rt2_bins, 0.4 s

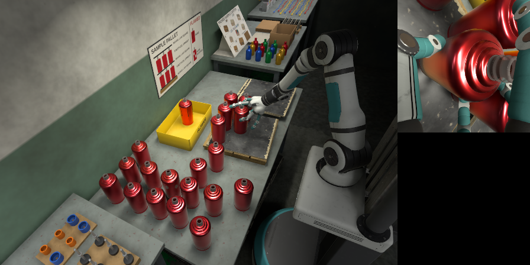R 537 -304 170, 70 10 -71, 14 -99 0, 78, tips 0 -49 147, 89 -29 145, 29 41 147, -24 34 147, -89 -29 146. Base. Camera 208 711 1040, 39 -62 -69, -88 -47 -8

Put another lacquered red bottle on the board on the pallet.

0 123 128 152 128 128 124 123 128 124 128 128 128 128 130 131 128 126 132 128 128 128 128 128 128 128
